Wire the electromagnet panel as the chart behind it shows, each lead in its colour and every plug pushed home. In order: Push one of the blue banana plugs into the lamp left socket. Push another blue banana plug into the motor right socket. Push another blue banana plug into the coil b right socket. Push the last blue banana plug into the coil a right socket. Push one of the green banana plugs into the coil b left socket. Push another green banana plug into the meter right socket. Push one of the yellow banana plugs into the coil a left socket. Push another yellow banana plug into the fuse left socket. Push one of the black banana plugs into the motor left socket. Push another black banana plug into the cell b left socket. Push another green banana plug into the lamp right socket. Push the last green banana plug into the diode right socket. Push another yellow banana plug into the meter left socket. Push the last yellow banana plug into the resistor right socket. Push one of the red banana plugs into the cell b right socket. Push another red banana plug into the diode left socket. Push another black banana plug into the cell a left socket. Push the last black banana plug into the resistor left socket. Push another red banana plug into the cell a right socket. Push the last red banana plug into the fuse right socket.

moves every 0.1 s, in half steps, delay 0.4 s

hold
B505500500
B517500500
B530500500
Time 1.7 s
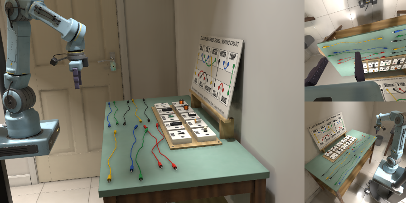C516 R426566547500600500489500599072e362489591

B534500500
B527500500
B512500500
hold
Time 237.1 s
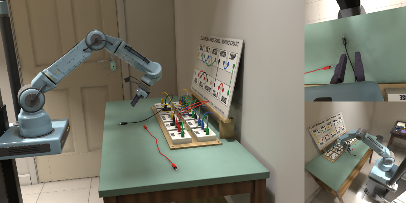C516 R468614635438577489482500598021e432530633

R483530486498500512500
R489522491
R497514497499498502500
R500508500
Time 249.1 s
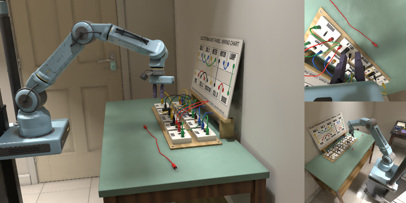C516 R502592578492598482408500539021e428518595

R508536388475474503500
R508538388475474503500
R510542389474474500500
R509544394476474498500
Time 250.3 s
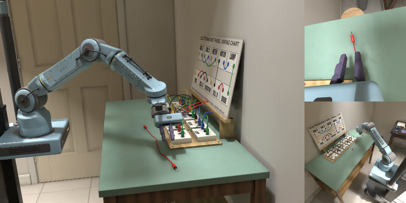C516 R508616508514571431402500479021e439536578

R502520481494498495500
R502514494497498497500
hold
R500502500
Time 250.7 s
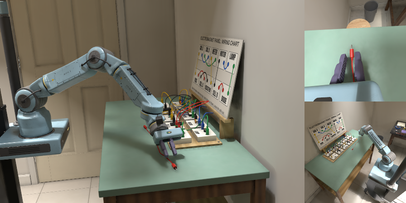C516 R509624496525560424405499468021e445546579

hold
hold
hold
R508506499499512502496
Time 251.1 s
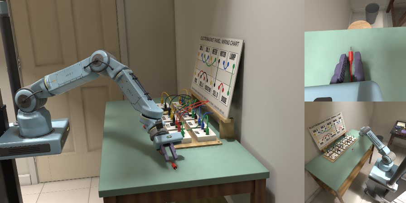C516 R509626494527557423405500467021e447551580

R516514500499520502500
R513520500500516500500
R504518501500506500500
R502514501
R502514501
R502510501
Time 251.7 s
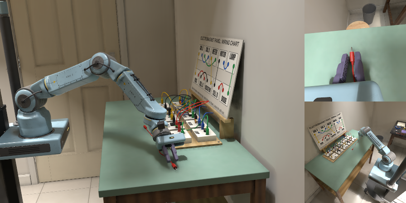C516 R511628494520557421403500475017e448554578

R500510500
hold
hold
R500502500500500500492
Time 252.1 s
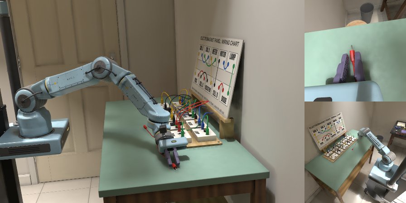C516 R512631495518557420403500477017e449557578

R500502500500500500492
R500502500500500500486
hold
hold
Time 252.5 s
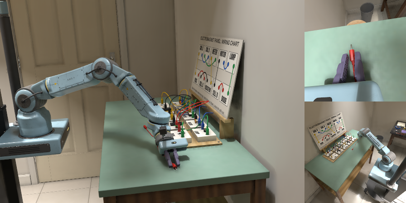C516 R512632494518557420403500477017e449558578

hold
hold
hold
R499486504502500501500
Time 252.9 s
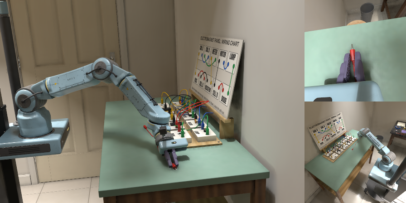C516 R512632495519557420403500477011e449558578

R500466510504502501500
R498446522509510502500
R497440536514518501500
R496440553519524502500
R493440566523526503500
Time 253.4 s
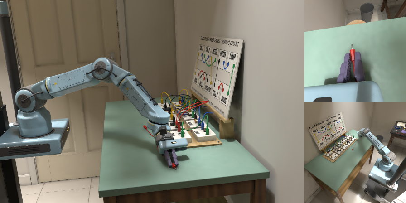C516 R512631495518557420403499477011e449557578

R492442576524528502500
R492446583526528500500
R491448593526528500500
R490450598524528499500
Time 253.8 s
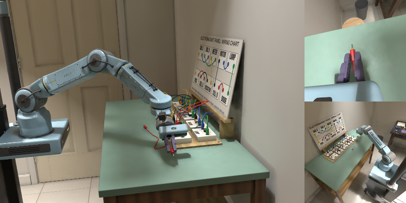C516 R511619502509565424401500489011e445547578

R492454602523528498500
R491458603523528498500
R491462603522528495500
R493464605521528494500
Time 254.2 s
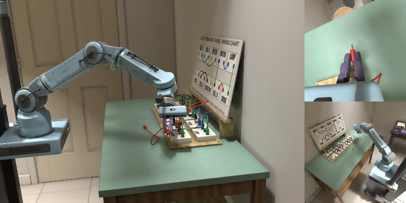C516 R508608520494578437400500509011e441539582

R493466610522528492500
R493470610522528492500
R492474609520528491500
R494478609522528489500
